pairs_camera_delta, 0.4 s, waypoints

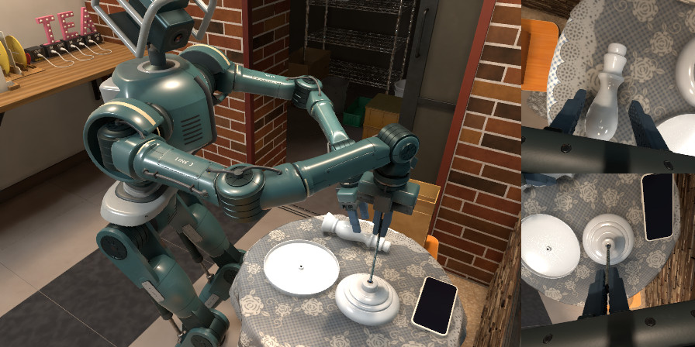R 255 119 889, 1 84 55, 88 26 -40, 5. L 275 131 1146, 28 88 38, -51 47 -72, 58. Base. Camera 1562, -1 -84 -54

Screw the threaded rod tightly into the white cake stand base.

R: position x=+1 y=+1 z=+1 rotation rx=+0.0 ry=+43.7 rz=+27.9 grip=-5 | L: position x=+0 y=+0 z=+0 | base forward=+0 left=+0 turn_left=+0.0
